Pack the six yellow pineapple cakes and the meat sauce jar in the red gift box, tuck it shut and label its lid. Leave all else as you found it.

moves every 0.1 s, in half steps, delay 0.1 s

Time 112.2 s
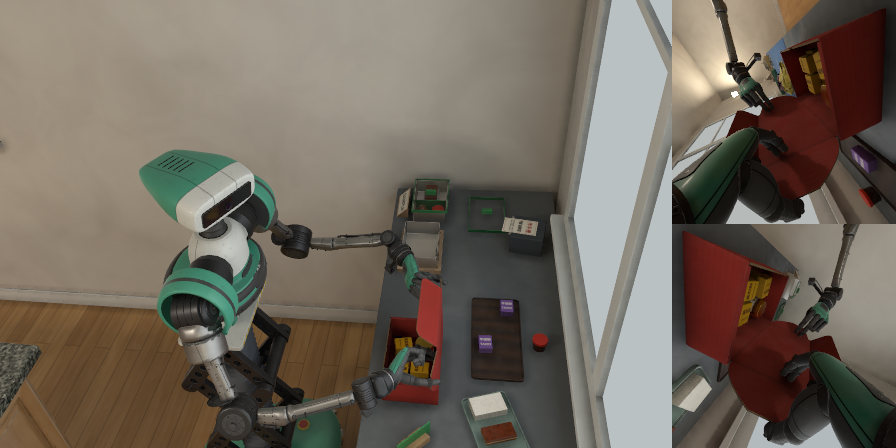C540 R526860519596526498503498600070t515503625i523589626m506588626r490540566l478539559e398859491 L540860589590527466534502594063t515491624i524414625m507412625r490459565l478461558e428861656

R489498512499526498500t500505500i500498500m500498500 L485500492500472500500t500491500i500505500m499505500r500500497
R490498509500520500500t501514501i500495500m500494500r500500498l500501498 L487500492500480500500t500492499i500504500m500504500r500500497l501499498
R485500511500512500500t501524500i499490500m500490499r500500497l501500497 L481500494t501483497i500508499m500508499r500500497l500500498
R478500516t501531498i499488500m500488498r500500497l501501497 L472500492t502474495i499510499m500511498r500500497l500500498
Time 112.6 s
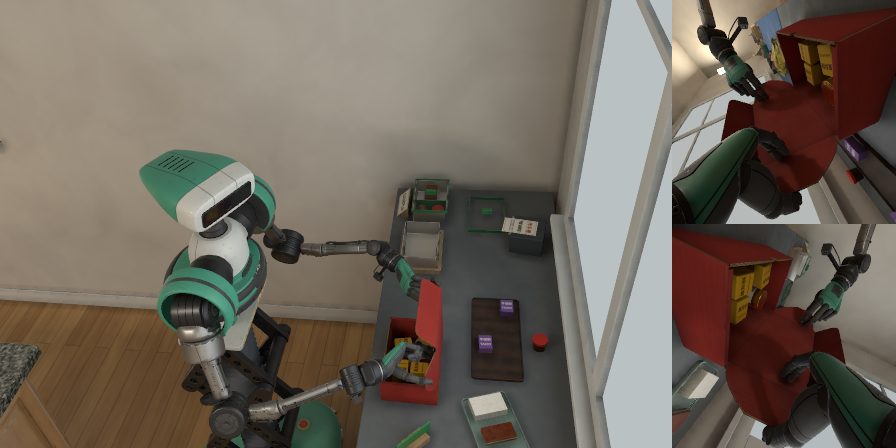C540 R524859520595526482519498598069t515503624i523586626m506586625r490540565l478539559e394861495 L538860589595526482518502598052t515486624i523419625m506419625r490460561l479460556e423863654

R475502521r500500497l501501498 L470502493i499508499l500500498
R479502519t502526493i500485497m499486497r500500497l501500498 L472502492t501477494i499513498m500512498r500499498l500499498
R482504516t501521493i500484496m499485497r500500497l500500498 L477502493t501484495i500512498m500511498r499499498l500499498
R484504516498498501500t501517494i500486497m500486498r500500497l500500498 L480502490t501487496i500511498m500510498
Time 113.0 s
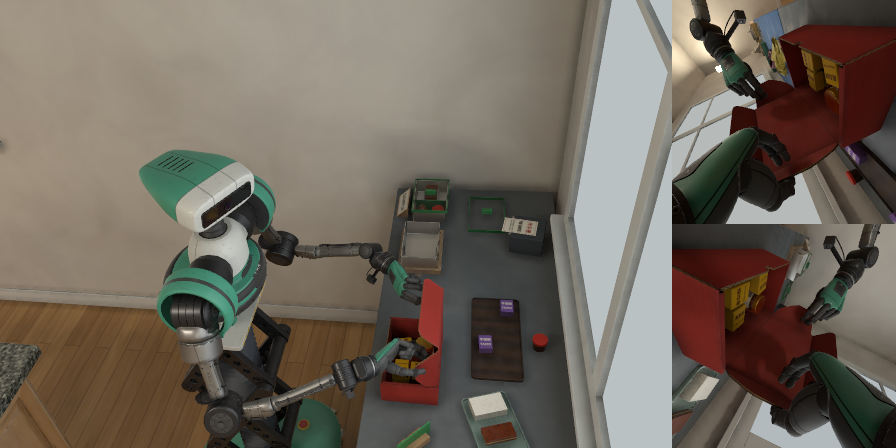C540 R519859523595525480521498598020t517534621i523568624m506569622r490540561l479540555e389863497 L532860588595526483517502599011t517460620i522434623m506433622r491459558l479460553e417864654

R485502518t501512496i499491499m500491499r500501497l500500498 L482502489502502499500t500489497i500508499m500508499r499499498l500499499
R487500517t500510497i499494499m500493499l500501498 L482500489t500490497i500506499m500507499l500499499
R491500511t500510497i499494499m500493499r500501498l500501498 L487500494t500488496i499507499m500508499r500498499
Rt500511496i500493499m500492499 Lt501487494i499508498m499508498
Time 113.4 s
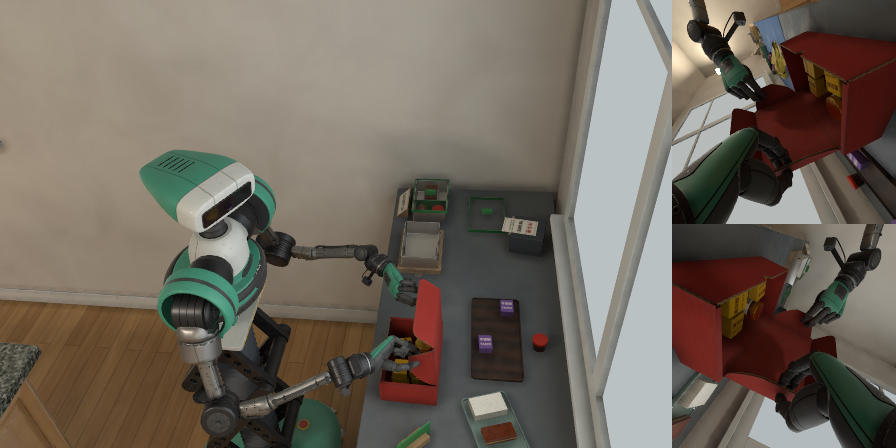C540 R516860526595525480521499598000t517543619i522558622m506558621r490541558l479541552e387864498 L529860586595526483517501598000t517456620i523441623m506440622r490458556l478458551e415865654

R501500502t501513495i500493498m500492498r499501499l500501499 Lt501485494i499508498m499509497
R500500500t501514494i499492498m499491497 Lt501484493i499509497m499510496
R496500508t501516494i499492498m499491497r500501499 L494500494
R492502520501498502500t501516493i499491497m499490496r500501499 L485500486t501483492i499509497m500510496
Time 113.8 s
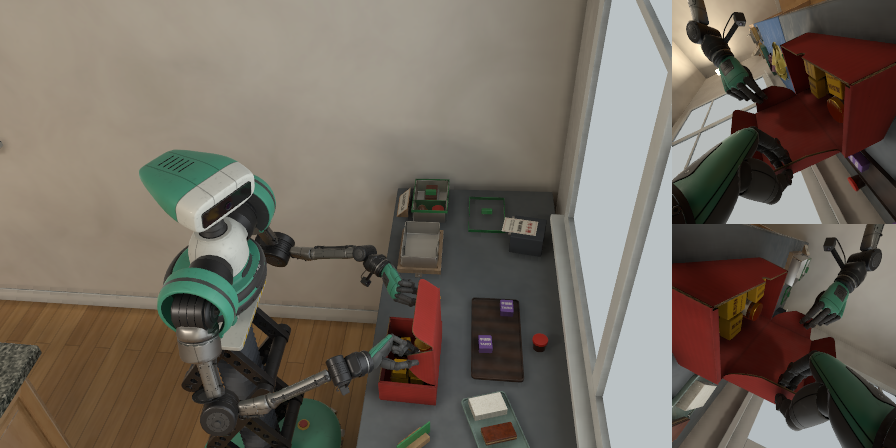C540 R516860526595525480521499598000t517543620i522556624m505556623r490542556l478542551e387864498 L528860585595526483518501598000t517456621i523442624m505441623r490457556l478458551e415865654

R492502526t501518492i499491497m500490496 L483500480
R494502521i499490497m500490496 L486500483500502500500t501482492i499510497m500510496
R497500516498498501500t502519492 L492500488502502499500
R498500513 L494500489t501483492i498512496m499510496
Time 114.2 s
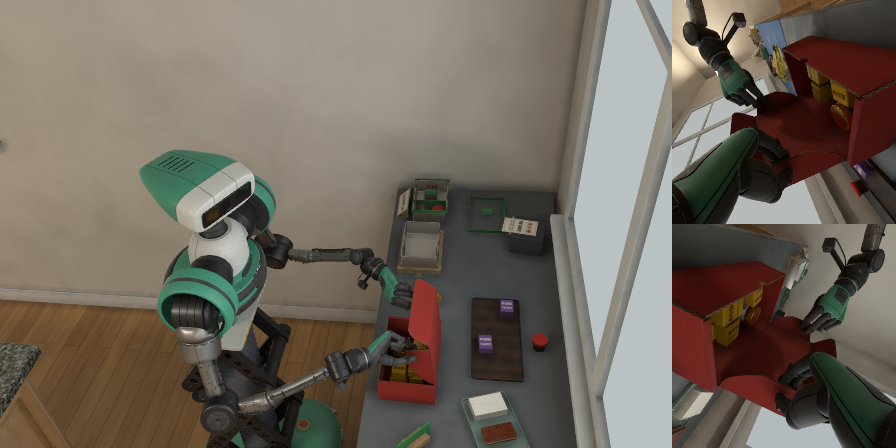C540 R515860530595526481520499598000t517543621i523556624m506555624r490542556l478542551e387864500 L526860582595526482518501598000t518454621i523442625m506442624r490457556l478458551e414866653

R500500513 L496500489
R502502512 L498500488
R502500512t501518491i498489495m500490495r500501500 L499498490
R501500510
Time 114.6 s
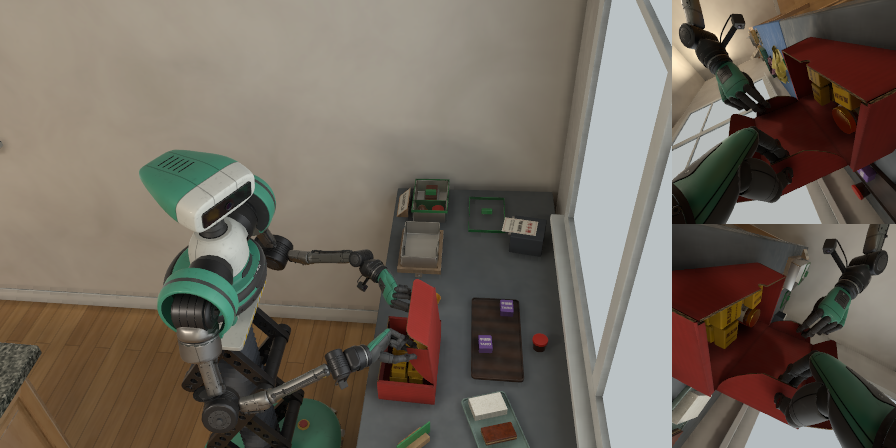C540 R515860532595526481519500598000t518543621i524556625m506554624r490543556l478542551e387865502 L525860580595526482518500598000t518454621i523442625m505444624r490457556l478458551e414866651

L499500498500502500500
R500502500 L501500502
R499502496 L501500504
R498502494 L502498506
